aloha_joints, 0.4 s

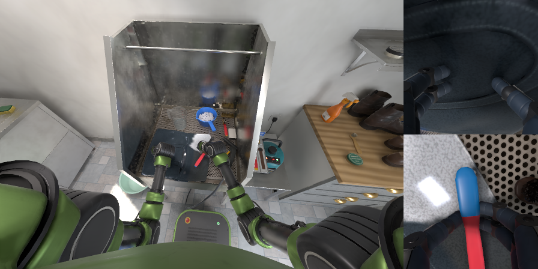R joints -27 3 99 19 -58 139, 517 23 845, 21 0 -98, -48 -87 -10, 14, tips 0 -16 145, 12 16 145, -12 14 145. L joints -1 -8 110 -40 -80 -89, 491 284 846, 35 -1 -94, 11 99 3, 53, tips 0 37 145, 12 -35 146, -12 -32 146. Torso joints 655. Base. Head 5 55. Camera 102 5 1651, 57 5 -82, 9 -100 0
[-0.015, -0.145, 1.919, -0.705, -1.393, -1.550, 0.42, 0.000, 0.037, 0.145, 0.012, -0.035, 0.146, -0.012, -0.032, 0.146, -0.477, 0.049, 1.720, 0.334, -1.012, 2.429, 0.11, 0.000, -0.016, 0.145, 0.012, 0.016, 0.145, -0.012, 0.014, 0.145, 0.655, 0.000, 0.000, 0.000, 0.086, 0.960]

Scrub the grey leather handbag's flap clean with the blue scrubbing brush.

[-0.016, -0.145, 1.907, -0.706, -1.385, -1.545, 0.39, 0.000, 0.033, 0.145, 0.012, -0.034, 0.146, -0.012, -0.031, 0.146, -0.647, 0.165, 1.580, 0.228, -0.950, 2.581, 0.00, 0.000, 0.002, 0.137, 0.012, -0.002, 0.138, -0.012, 0.000, 0.139, 0.655, 0.000, 0.000, 0.000, 0.084, 0.960]
